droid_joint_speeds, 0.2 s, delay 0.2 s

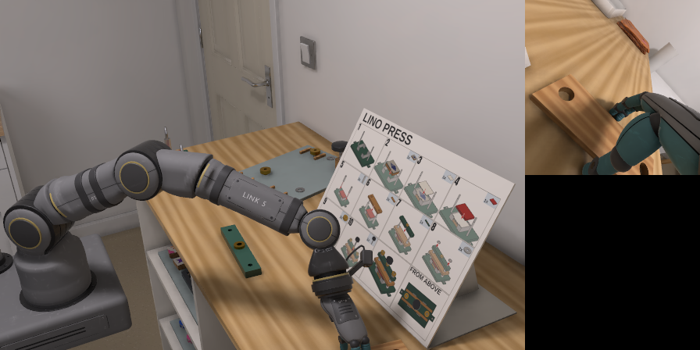R joints 37 57 -10 55 -30 52 75, 455 -466 961, 1 0 -100, -18 -98 0, 72, tips 13 -3 104, 20 81 105, 6 81 105. Torso joints 593. Base. Camera 64 -1092 1652, 35 83 -43, 91 -42 -7

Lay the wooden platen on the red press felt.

[0.00, 0.00, 0.00, 0.00, 0.00, 0.00, 0.00, 0.28, 0.001, 0.015, 0.000, 0.000, -0.014, 0.000, 0.000, -0.008, 0.000, 0.000, 0.000, 0.000, 0.00]
